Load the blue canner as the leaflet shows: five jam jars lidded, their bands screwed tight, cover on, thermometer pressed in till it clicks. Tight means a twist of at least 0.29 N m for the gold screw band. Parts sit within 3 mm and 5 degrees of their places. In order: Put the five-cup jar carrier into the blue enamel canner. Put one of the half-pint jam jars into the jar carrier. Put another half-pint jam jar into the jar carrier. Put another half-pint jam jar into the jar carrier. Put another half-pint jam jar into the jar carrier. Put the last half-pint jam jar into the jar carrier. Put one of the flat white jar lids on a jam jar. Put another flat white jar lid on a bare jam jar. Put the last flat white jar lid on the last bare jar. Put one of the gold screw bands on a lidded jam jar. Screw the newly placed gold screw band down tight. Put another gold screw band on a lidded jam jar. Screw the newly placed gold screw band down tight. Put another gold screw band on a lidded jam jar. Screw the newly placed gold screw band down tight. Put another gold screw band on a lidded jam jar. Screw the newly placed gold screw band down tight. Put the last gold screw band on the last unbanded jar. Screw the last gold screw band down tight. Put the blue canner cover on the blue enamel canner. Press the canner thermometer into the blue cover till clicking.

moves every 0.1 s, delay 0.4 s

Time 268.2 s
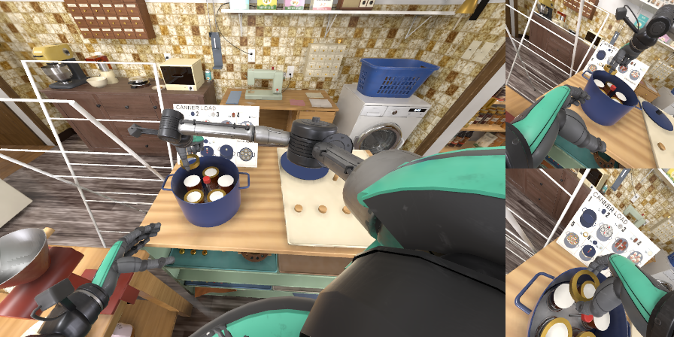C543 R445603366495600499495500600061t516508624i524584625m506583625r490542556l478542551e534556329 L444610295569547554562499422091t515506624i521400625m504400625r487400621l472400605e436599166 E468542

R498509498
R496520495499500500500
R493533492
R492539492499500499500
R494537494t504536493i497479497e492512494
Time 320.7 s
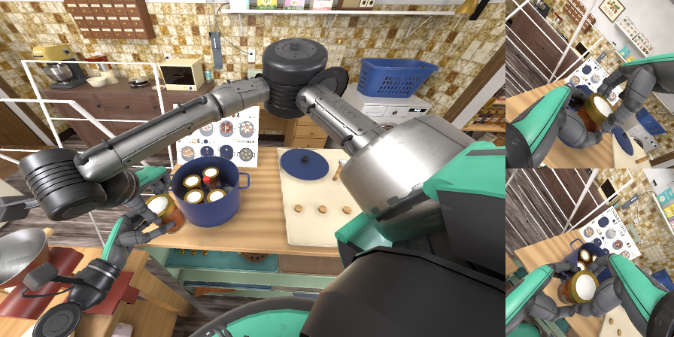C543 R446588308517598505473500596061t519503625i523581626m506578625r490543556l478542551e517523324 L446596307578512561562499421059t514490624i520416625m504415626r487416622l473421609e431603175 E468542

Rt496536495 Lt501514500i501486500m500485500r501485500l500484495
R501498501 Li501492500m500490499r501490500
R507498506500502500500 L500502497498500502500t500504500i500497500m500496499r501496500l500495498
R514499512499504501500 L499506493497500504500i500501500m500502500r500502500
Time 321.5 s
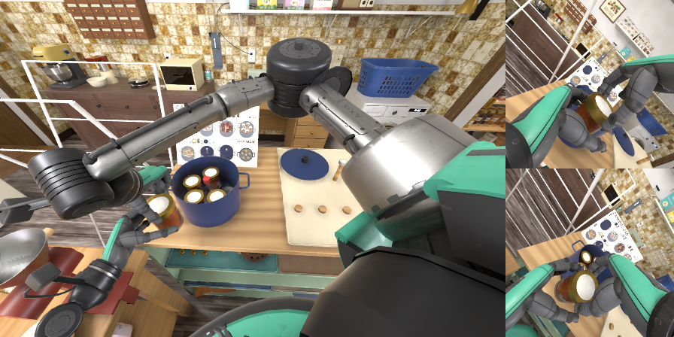C543 R447588309516599505470500595060t518504625i523581626m505578626r490543556l478542551e519523325 L446597307578514562562499422093t515507624i521400626m504398625r488398622l473402606e432603175 E468542

R527496557498502503500 L498516483491500511500
R524496559498501502500 L498513486492500509500
R523496559498500502500 L498509490494500507500
R521496557499500503500 L498507493496500505500
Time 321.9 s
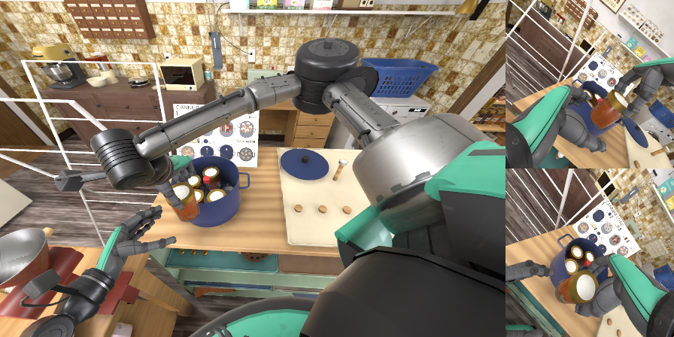C543 R458588320513599501478501598061t515504625i523581626m506578626r490543556l478542551e533523330 L445602302575528560563499422090t515506624i521401626m504400625r488400622l472400605e433601171 E468542

R519496551499500503500e527502497
R516496542499500502500
R512496530
R507497519500499501500
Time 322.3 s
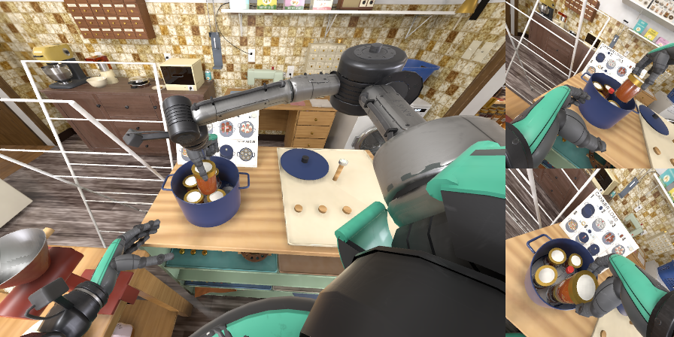C543 R467588344509600498480504598061t515504624i523581626m506579626r490543556l478542551e552525331 L444609296570544556563499422090t515506624i521401626m504400625r488400622l472400605e435599166 E468542

R503497509
hold
R500498500
hold
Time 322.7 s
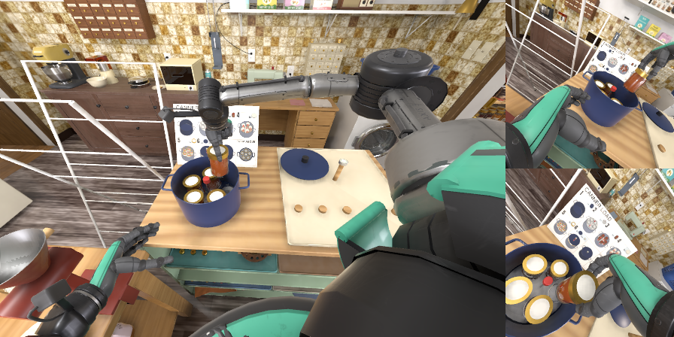C543 R474587361507600496480505598061t515504624i523581626m506579626r490543556l478542551e561526330 L444610295569547555563499422090t515506624i521401626m504400625r488400622l472400605e435599165 E468542

hold
hold
hold
hold
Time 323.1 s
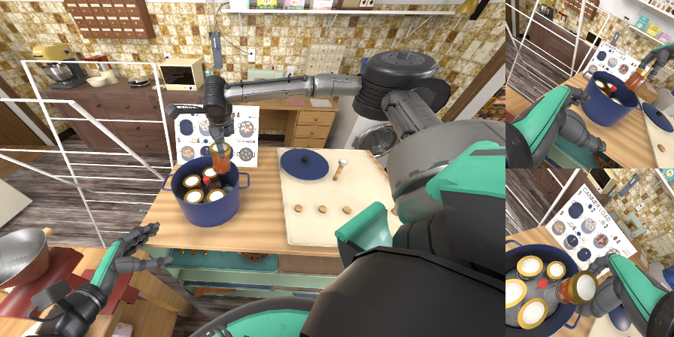C543 R475587364506600496479505598061t515504624i523581626m506579626r490543556l478542551e562527330 L444610295569547555563499422090t515506624i521401626m504400625r488400622l472400605e435599166 E468542

R500498499
R500497498 L501501499
hold
R500497499
hold
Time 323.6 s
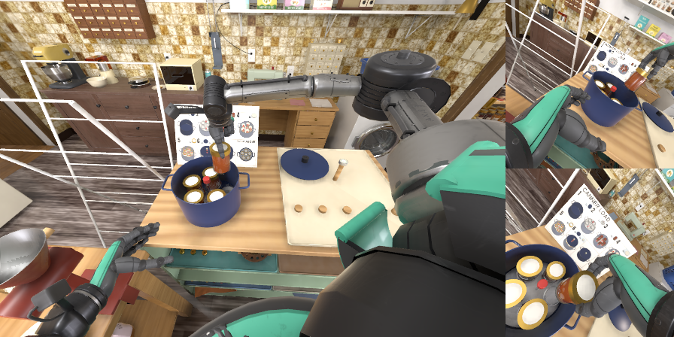C543 R475587364506600496479505598061t515504624i523581626m506579626r490543556l478542551e562527330 L444610295569547555563499422090t515506624i521401626m504400625r488400622l472400605e435599166 E468542

Rt502536495
R500500500
R500507500
R500517499501500499500
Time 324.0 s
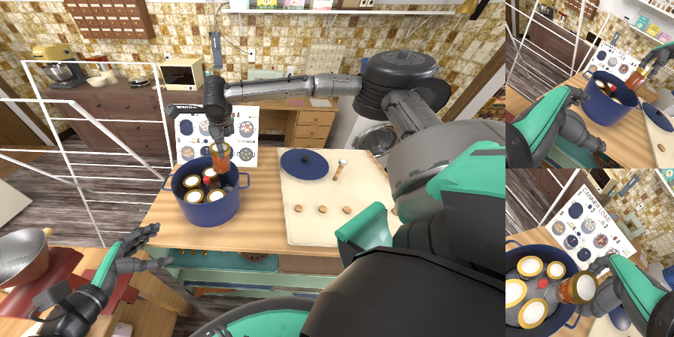C543 R475587364506600496479505598061t515504624i523581626m506579626r490543556l478542551e562527330 L444610295569547555563499422090t515506624i521401626m504400625r488400622l472400605e435599165 E468542

R501531499501500497500
R501543499502500497500e490511503
R501551500
R500553500501500499500
R500546500
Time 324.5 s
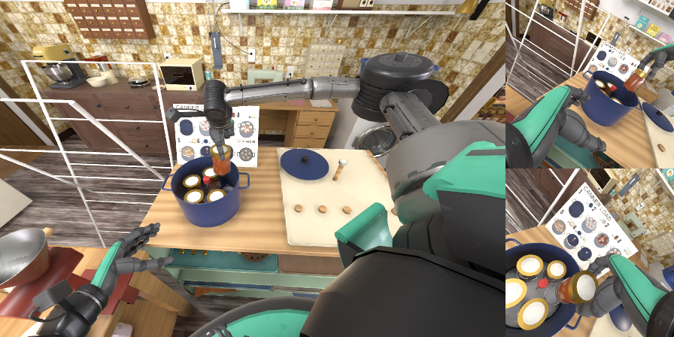C543 R475590364506600497479505598061t515504624i523581626m506579626r490543556l478542551e562528330 L444610295569547555563499422090t515506624i521401626m504400625r488400622l472400605e435599165 E468542

R500535500
R500522499
R501515499
R500512499e497503500
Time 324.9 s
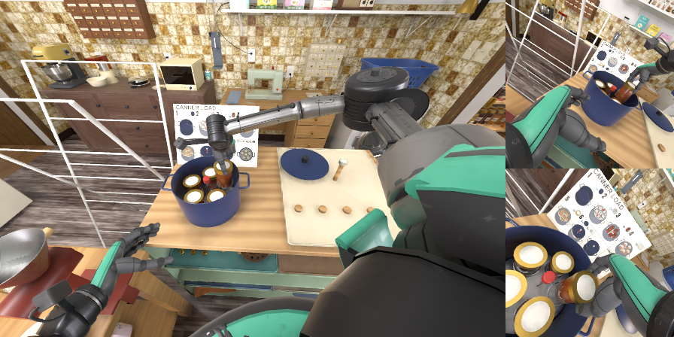C543 R475610364510599498479504598061t515504624i523581626m506579626r490543556l478542551e558534331 L444610295569547555563499422090t515506624i521401626m504400625r488400622l472400605e435599165 E468542

R500511500e496502500
R500511500
R500510500
R500505500t503536495
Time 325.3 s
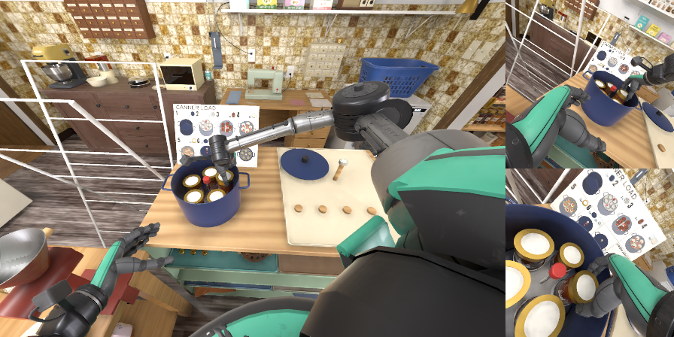C543 R476622364510599498479504598061t515504624i523581626m506579626r490543556l478542551e555540331 L444610295569547555563499422090t515506624i521401626m504400625r488400622l472400605e435599165 E468542

hold
R501500499500500500500
hold
hold
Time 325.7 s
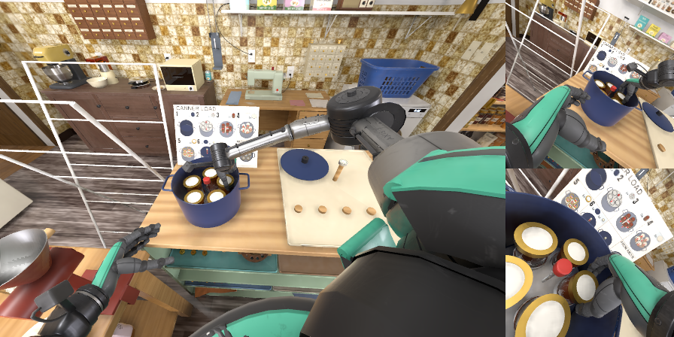C543 R475627364510599498479504598061t515504624i523581626m506579626r490543556l478542551e553542332 L444611295569547555563499422090t515506624i521401626m504400625r488400622l472400605e435599165 E468542

hold
hold
R501498500
R502497501
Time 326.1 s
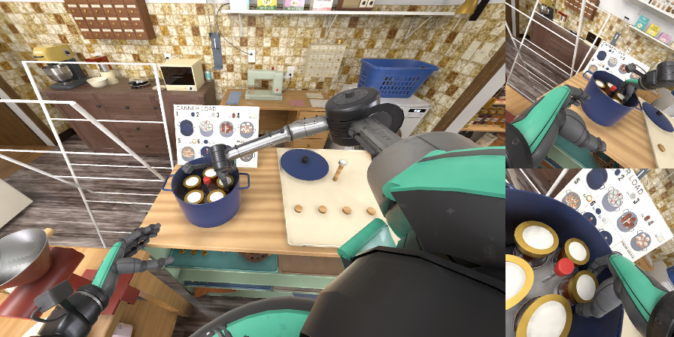C543 R475628364511599499479503598061t515504625i523581626m506579626r490543556l478542551e553542332 L444611295569547555563499422090t515506624i521401626m504400625r488400622l472400605e435599165 E468542

hold
R502497501
R502498501
R502499501
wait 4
R503498502
hold
hold
R503499502
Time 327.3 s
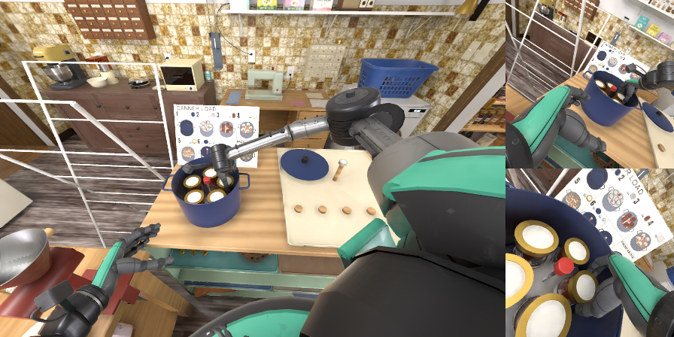C543 R476628364511599499479503598061t516504625i523581626m506578626r490543556l478542551e554542332 L444611295569547555563499422090t515506624i521401626m504400625r488400622l472400605e435599166 E468542

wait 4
Rt500518500i499491499m500492498 L500499498
Rt499500500i500499500m500499500 L499499496
R503498502t500499500i500501500m500501500 L498499493
Rt500499500i500502500m500502500 L497500491
Rt501499500i500502500m500502500 L496500489
Rt500498500i500503500m500503500 L495500488
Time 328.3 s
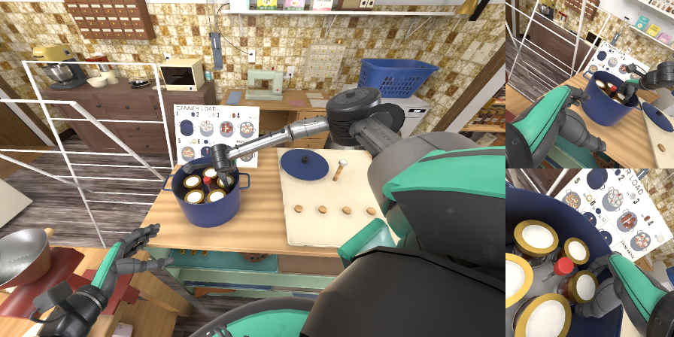C543 R476628364511599499479503598061t515503625i523581626m506579626r490543556l478542550e554542332 L444611294569547555563499422090t515506624i521401626m504400625r488400622l472400605e435599165 E468542

Rt500497500i500508500m500508500r500499504l500498504 L495500489
R501501501m500509500 L495500489
R501501501t500501500r500498507l501498508 L496499491
R501499501t500503500 L497499493
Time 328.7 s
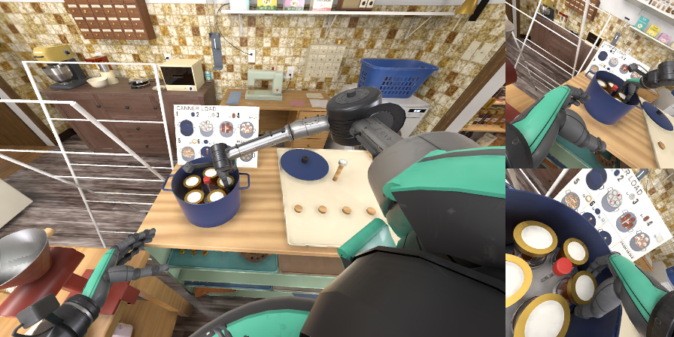C543 R476627364511599499479503598066t515500624i523583626m506581626r490543556l478542550e554542332 L442611291569547555563499422090t515506624i521401626m504400625r488400622l472400605e433596162 E468542

R501491501t500505500r500500503l500499506 L498500495
R502479501r500500502l500500506 L498500497
R502461501r500500502l500500503e512482499 L499500498
R506449503500501501500l500501500e515477498 Le501502499
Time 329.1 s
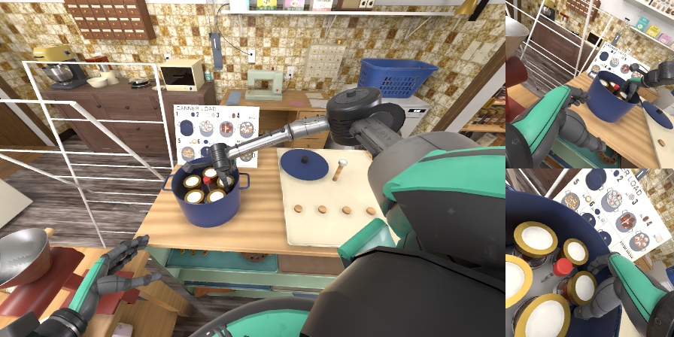C543 R476627364511599499479503598076t515499624i523590626m506590626r490541561l479539556e554542332 L440610286569546555563499422090t515506624i521401626m504400625r488400622l472400605e431591157 E468542

R522452512501504501500l500500498e528479495
R542467521501507501500t499503500i500499500m500498500r500499501e540490491
R556484531501509502500t499509500i500493500m500492500e546497487
R562501535501510502500t500502500i500501500m500500499e543503485
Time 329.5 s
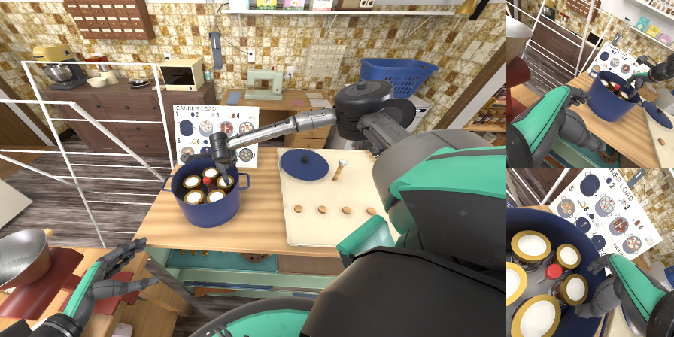C543 R476616364510599499479503598073t516503624i523590626m506590626r490541565l479539562e556539331 L439611285569547555563499422090t515506624i521401626m504400625r488400622l472400605e430590155 E468542

R564509535502510502500t500510500i500496500m500496499r500500499l500500499e539505484
R564509535503510501500t500501500i500499500m500497500r500501500l501500500
R563508534503510501500t500504500i500494500m500495500r500500501
R563509535503510501500t500502500m500496500r500500501
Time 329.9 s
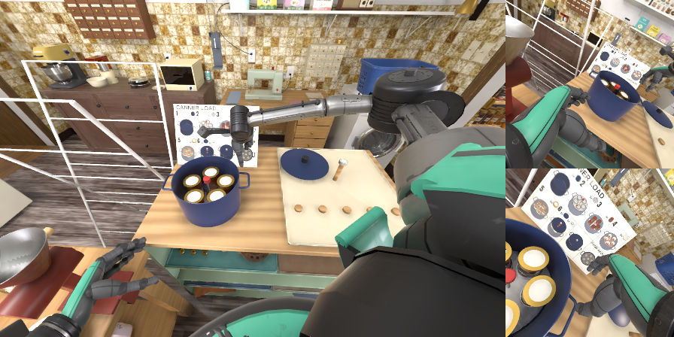C543 R493604374508600500489501599064t515507624i523587626m506586626r490540566l479539560e571533328 L439610285569547555563499422090t515506624i521401626m504400625r488400622l472400605e430590155 E468542

R564509534503510502500i500497500m500497500
R564509535503511502500t500504500
R564509535503511502500t501517497i500492499m500491498r500500497l500501498
R562510534503510501500t500501500i500499500m500499500r500500499l500501500e508501494
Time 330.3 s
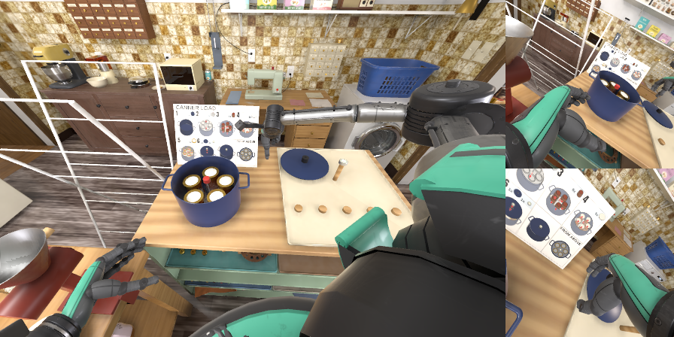C543 R519608388505600502503498600057t515511624i523584626m506583625r490540566l479539560e586535321 L439610285569547555563499422090t515506624i521401626m504400625r488400622l472400605e430590155 E468542

R561514533504510501500t500496500i500499500m500502500r500500501e503501498
R558519532504510501500r500500502l500500501
R547530526503508501500r500500501
R534536520502506500500
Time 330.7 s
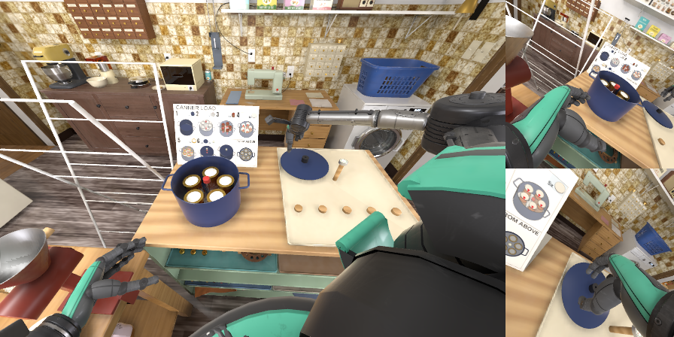C543 R542611401503600505517495598048t515517624i523581626m506579625r490540566l479539559e593538315 L439610285569547555563499422090t515506624i521401626m504400625r488400622l472400605e430590155 E468542

R518533511
R506525504 L500500500
R499513500501500500500
hold
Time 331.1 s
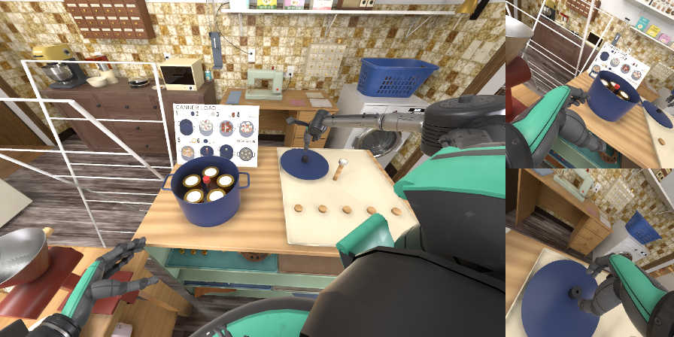C543 R567621414503600509530491595052t515514624i523580626m506581625r490540566l479539560e593539316 L439610285569547555563499422090t515506624i521401626m504400625r488400622l472400605e430590155 E468542

R499500500
hold
hold
hold
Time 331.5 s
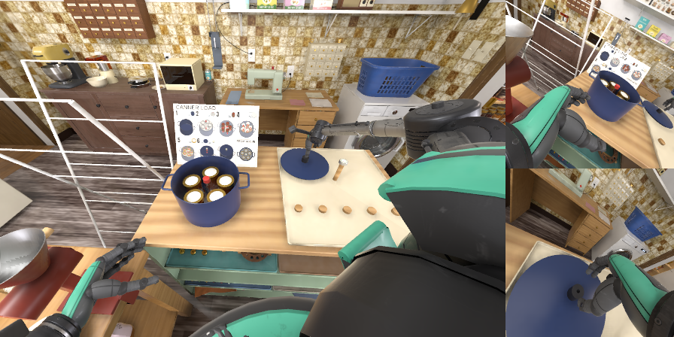C543 R570630416503600509532490594052t515513624i523580626m506581625r490540566l479539560e589543319 L439610285569547555563499422090t515506624i521401626m504400625r488400622l472400605e430590155 E468542

hold
hold
R499501500
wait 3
R501489500
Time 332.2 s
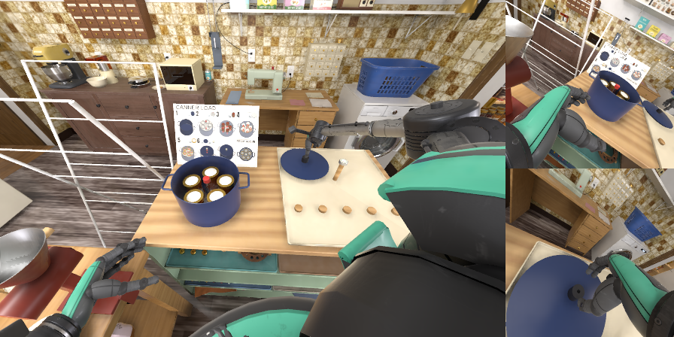C543 R570630416503599510532490594052t515513624i523580626m506581625r490540566l479539560e588543319 L439610285569547555563499422090t515506624i521401626m504400625r488400622l472400605e430590155 E468542

R501477500
R500460500
R497449498
R486444491499498499500
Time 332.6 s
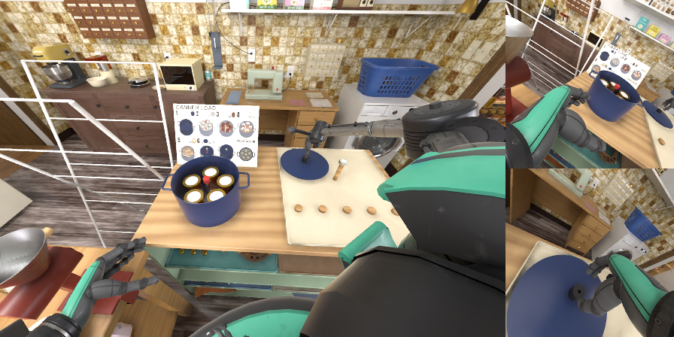C543 R570630416503599510532490594052t515513624i523580626m506581625r490540566l479539560e588543319 L439610285569547555563499422090t515506624i521401626m504400625r488400622l472400605e430590155 E468542

R471449483498495498500t500497500i500503500m500502500
R453467475498492498500t500492500i500508500m500508500e506490497
R442486469497491497500t500490500i500510500m500509500
R436497466497490496500
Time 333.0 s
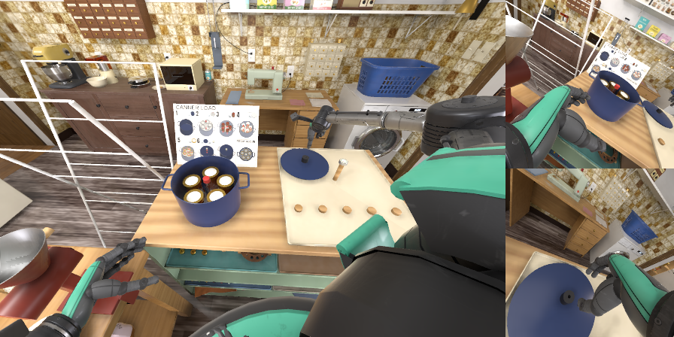C543 R569616416503599510532489594052t515513624i523580626m506581625r490540566l479539560e593540315 L439610285569547555563499422090t515506624i521401626m504400625r488400622l472400605e430590155 E468542

R435501465496490496500
R435501464496490497500
R435501464497490497500e478494517
R435500465498490496500e474492520
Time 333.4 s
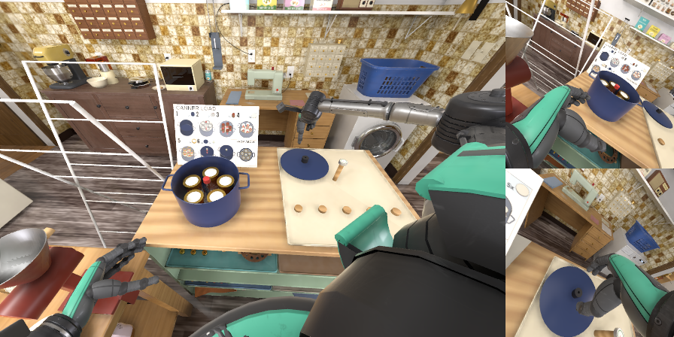C543 R550602406506600508521491597068t515505624i523588626m506588625r490540566l479539560e596536313 L439610285569547555563499422090t515506624i521401626m504400625r488400622l472400605e430590155 E468542

R435499465498490496500e468492520
R436501465497490496500e463495520
R436500465497490496500e459494519
R436501464498490496500e454495518
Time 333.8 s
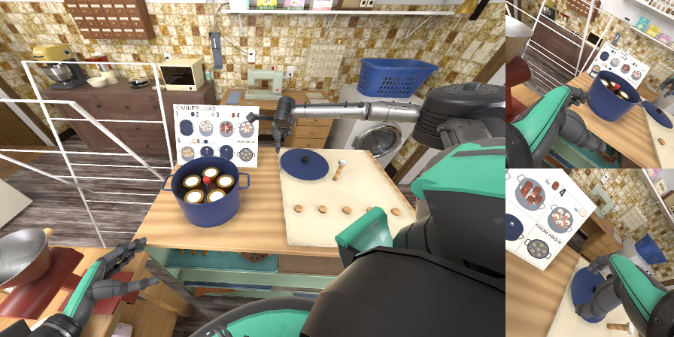C543 R524603391510599505507494600072t515503624i523590626m506590625r490540566l479539560e590536318 L439610285569547555563499422090t515506624i521401626m504400625r488400622l472400605e430590155 E468542

R437503465498490496500e451497515
R443508468498491496500e452501511
R452512473499492497500e456502508
R469515483500495499500e470505504
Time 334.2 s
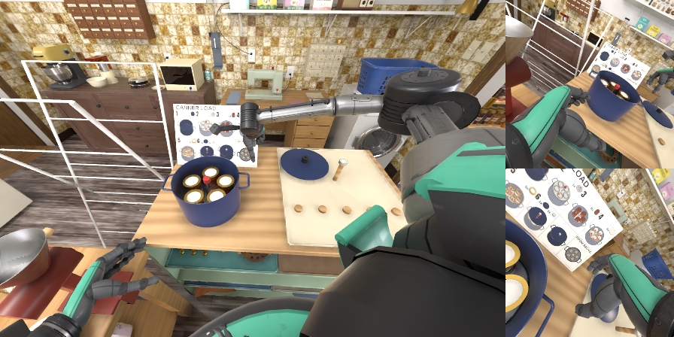C543 R498602377515599504493497600072t515503624i523590626m506590625r490540566l479539560e575532326 L439610285569547555563499422090t515506624i521401626m504400625r488400622l472400605e430590155 E468542

R485516492500497500500
R496511498
hold
hold
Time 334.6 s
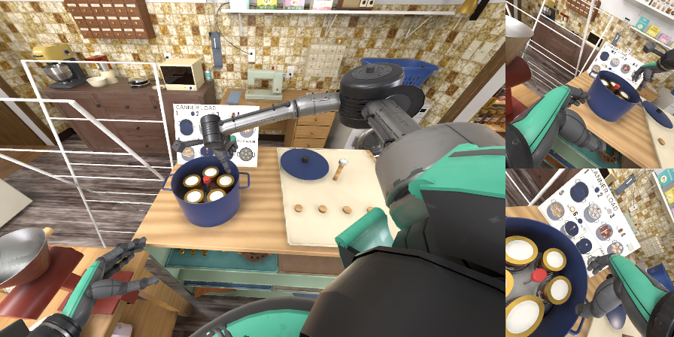C543 R477605364520598505480500598072t515503624i523590626m506590625r490540566l479539560e556532331 L439610285569547555563499422090t515506624i521401626m504400625r488400622l472400605e430589155 E468542

hold
hold
hold
R500500500
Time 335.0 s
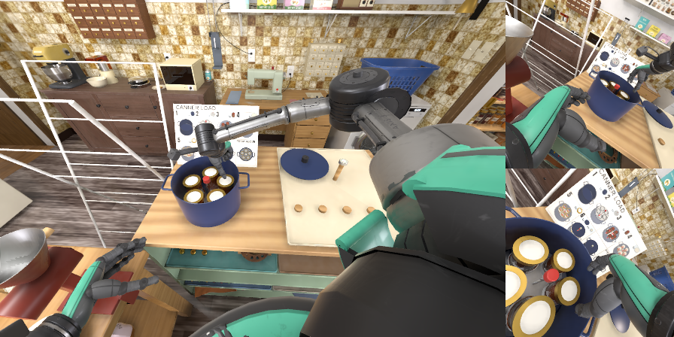C543 R474609363520598505479500598072t515503624i523590626m506590625r490540566l479539560e551534332 L439610285569547555563499422090t515506624i521401626m504400625r488400622l472400605e430590155 E468542

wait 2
R501507499
R501516499
R502524498
R502527498
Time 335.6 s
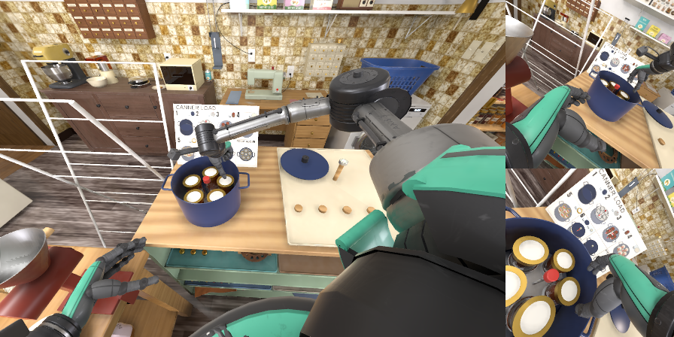C543 R474609363520598505479500598072t515503624i523590626m506590625r490540566l479539560e551534332 L439610285569547555563499422090t515506624i521401626m504400625r488400622l472400605e430590155 E468542

R501526499
R500522500t500504500i500498500m500497500
R500518500500500500500t500510500i500493500m500492500e494506500
R500515499t500513500i500489500m500488500e494504500
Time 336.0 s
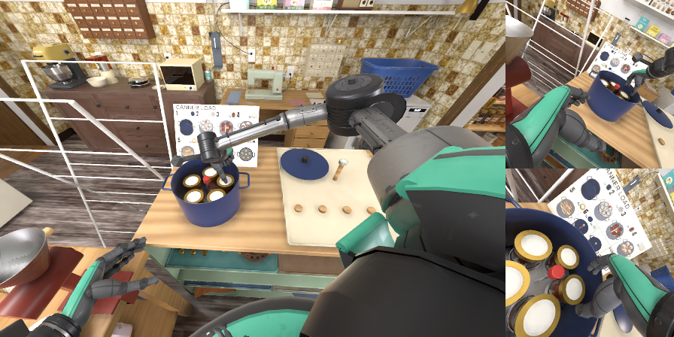C543 R475615363520598504479500598072t515503624i523590626m506590625r490540566l479539560e551537332 L439610285569547555563499422090t515506624i521401626m504400625r488400622l472400605e430590155 E468542

R500509500t500501500i500489500m500495500
Rt501507500i500499500m500499500
Rt503522499i499494500m500493499r500500497l500500498
Rt504536495i499488499m500487498
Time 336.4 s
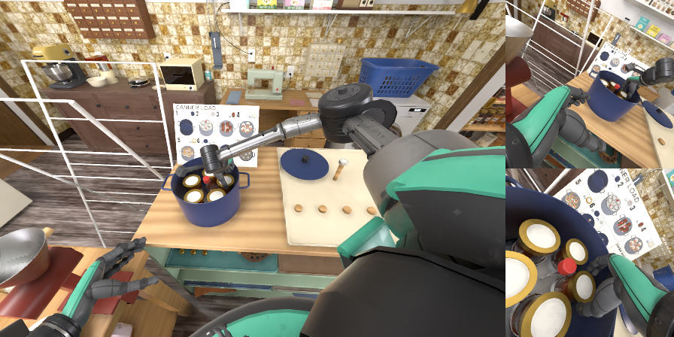C543 R475624362520598504479500598066t515506624i523588626m506587625r490540566l479539560e549541332 L439610285569547555563499422090t515506624i521401626m504400625r488400622l472400605e430590155 E468542

Rt504538493i499484499m500484497r500500497l501500497
R500500500i499483498m500482496r500500497
R500499501r500500497l501501498
Rr500500497l501500498
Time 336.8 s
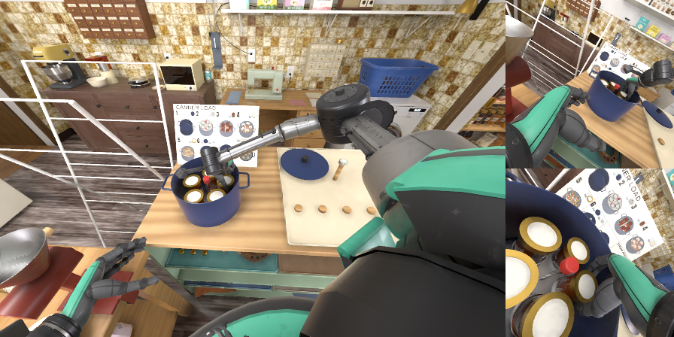C543 R475626363520598505479500598063t514507624i524585626m506584625r490540566l479539559e548541332 L439610285569547555563499422090t515506624i521401626m504400625r488400622l472400605e430590155 E468542

R501499502r500500497l500500498
hold
Rr500501497l500500498
R500501500
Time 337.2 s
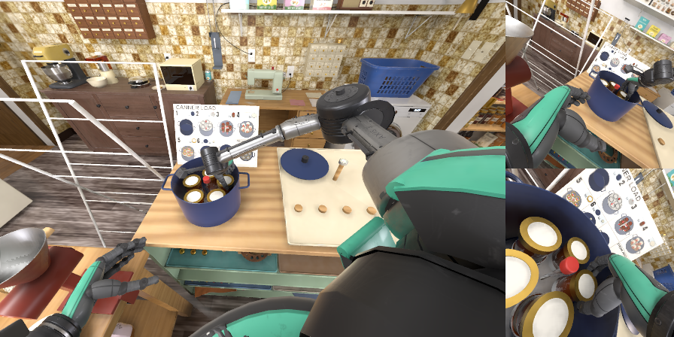C543 R475626363520598504479500598061t515509624i524585626m506584625r490540562l479540556e548541332 L439610285569547555563499422090t515506624i521401626m504400625r488400622l472400605e430590155 E468542

Rl500501498
R499502500
Ri497482498r499501499
R500501500
Rr500501499l500501499
hold
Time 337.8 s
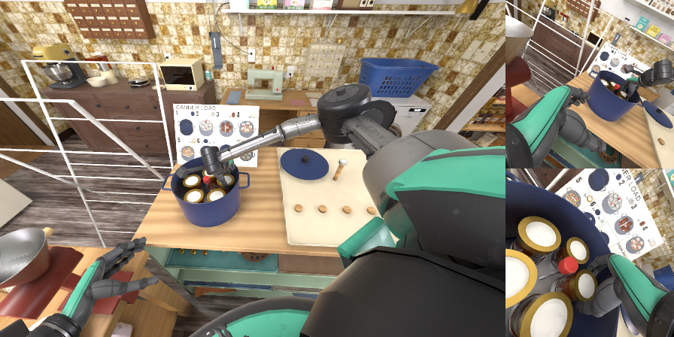C543 R475626363520598504479500598061t515509625i525586625m506584625r490541557l479540552e548541332 L439610285569547555563499422090t515506624i521401626m504400625r488400622l472400605e430590155 E468542

hold
Rt501519498i499491500m500491499
R500500500t501500500i501500500m500499500l500499501
Rt500499500i500501500m500501500
Rt500499500i500502500m500502500
Rt500499500i499502500m500502500
Rt500498500i500503500m500503500
R500500500t500494500i500505500m500505500r499500503l501500502
Rt500496500i500503500m500504500r500499503
Rt500499500i500501500m500502500r500499507l501499505
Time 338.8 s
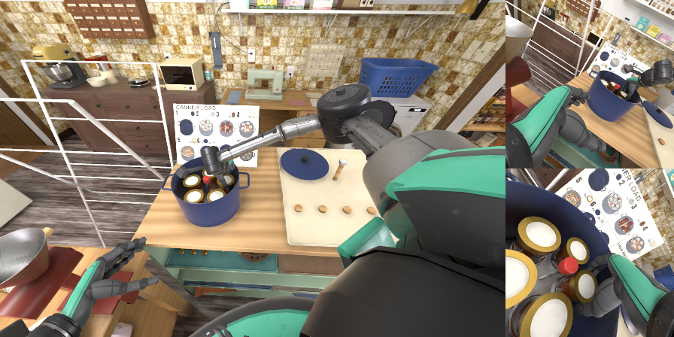C543 R475626363520598504479500598066t515506624i524588625m506587625r490542556l478541552e548541332 L439610285569547555563499422090t515506624i521401626m504400625r488400622l472400605e430590155 E468542

R500497500i500499500
R500488500l500500503
R500476500i500499500r500500502l500500502
R502461501r500500502
R508450503500501500500t500503500i500498500m500497500r500500502l500499502e515477499
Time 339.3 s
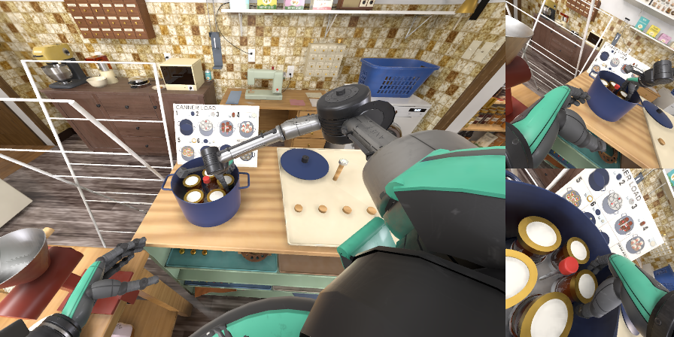C543 R475626363520598504479500598075t515502624i524592625m506591625r490541560l479540555e548541332 L439610285569547555563499422090t515506624i521401626m504400625r488400622l472400605e430590155 E468542

R525455513500504501500t500508500i500492500m500491500e530477496
R544469524500507503500t500503500i500499500m500498500
R558488533501509504500t501514500i500493500m500494500r500500499l501500499
R564503535501510504500t500503500i500497500r500500501l501500500
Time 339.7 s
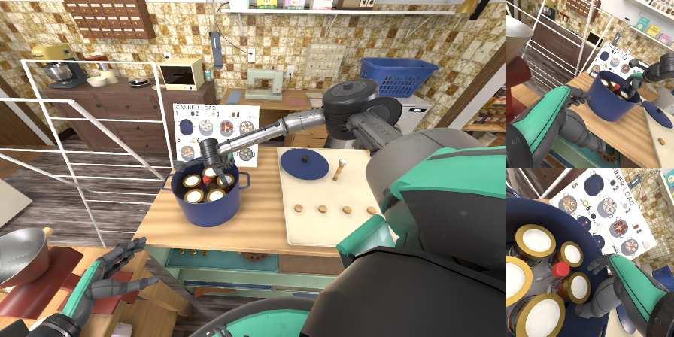C543 R475617363520598505479500598073t515503624i524591625m506591625r490541564l478540558e551538332 L439610285569547555563499422090t515506624i521401626m504400625r488400622l472400605e430590155 E468542

R565509536501510504500t500504500i500496500m500495500
R564509536502510504500t500503500i500498500r500500501e540505483
R563509535502510503500t501517498i500492500m500492499r500500498l500500498e533505483
R563508535502510503500t500502500i500498500m500498500r500500499l499500500e531505482
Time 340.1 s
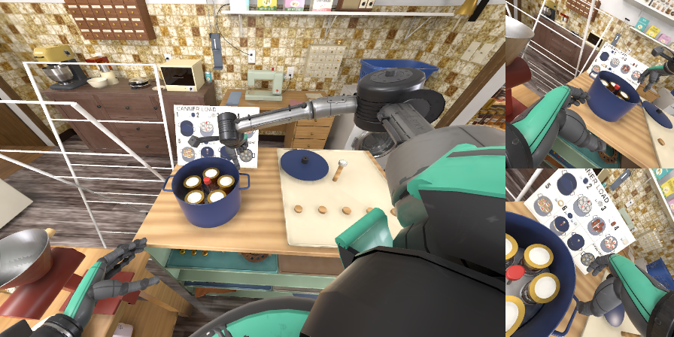C543 R487605370517598504485499599063t515508624i524587626m506586625r490541566l478539560e567533330 L439611285569546555563499422090t515506624i521401626m504400625r488400622l472400605e430590155 E468542

R564508535503510504500t500496500m500501500r500499500l500500501e525506484
R564508536503511504500r500500501l500500501e521504485
R564509535503511504500e515505489
R563510535503510503500t500498500e511505491
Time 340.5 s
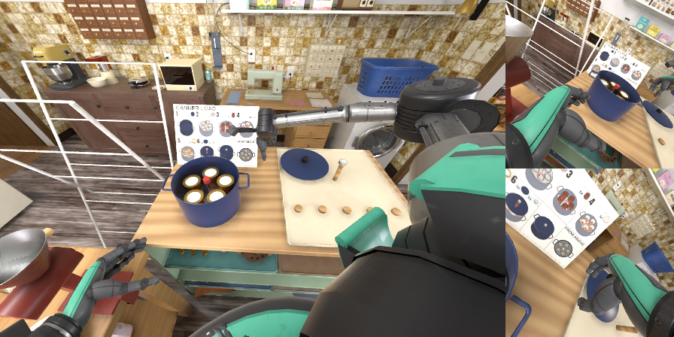C543 R513608384512599504500496600052t515515625i523582626m506581625r490541566l479539559e583535322 L439610285569547555563499422090t515506624i521401626m504400625r488400622l472400605e430590155 E468542

R562515534503510503500e505505496
R558520533503509503500e499505500
R548529527503508502500
R534536519502506502500
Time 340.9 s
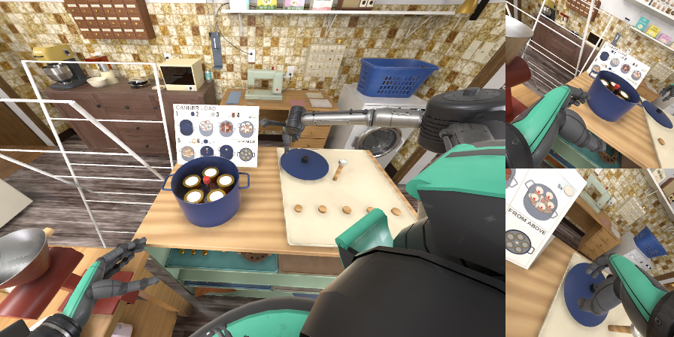C543 R542612401507600506517493598051t515514624i524580626m506581625r490540566l479539560e592537316 L439610285569547555563499422090t515506624i521401626m504400625r488400622l472400605e430590155 E468542

R517534511
R506525504501501500500
R499513500
R499505499
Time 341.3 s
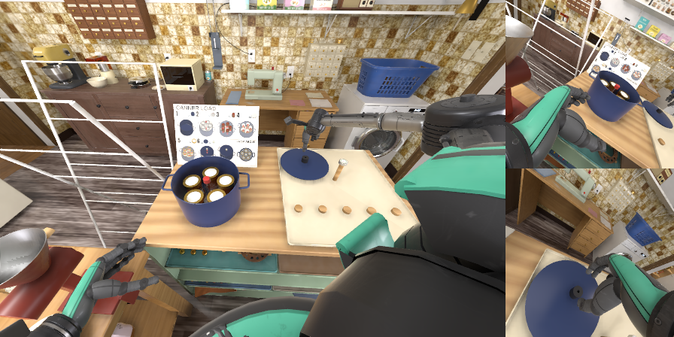C543 R565620414504600509529491595052t515514624i524580626m506581625r490540566l479539560e592540316 L439610285569547555563499422090t515506624i521401626m504400625r488400622l472400605e430590155 E468542

hold
hold
hold
R499507499
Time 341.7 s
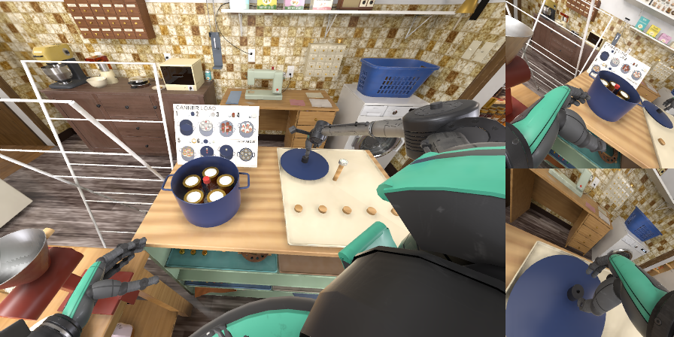C543 R570630416503600509532490594052t515514624i524580626m506581625r490540566l479539560e588543319 L439610285569547555563499422090t515506624i521401626m504400625r488400622l472400605e430590155 E468542

R499513498
R500519498
R500520500t500503500i500497500m500498500
R500519500t500509500i500492500m500492500
